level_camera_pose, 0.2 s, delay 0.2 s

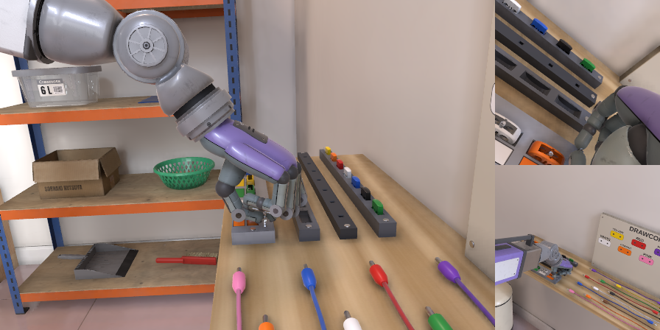R 11 195 416, -3 100 0, 100 3 -7, 0, tips 17 38 103, 20 56 103, 6 36 85, -9 31 77, -18 32 69. Base. Camera 212, -1 28 96, 100 5 0
R503549354497600500600503493000t500500500i500500500m500500500r500500500l500500500 B500500500

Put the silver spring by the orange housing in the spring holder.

R503549354497600501600503493000t501502500i500499500m500500499r500500497l501500499
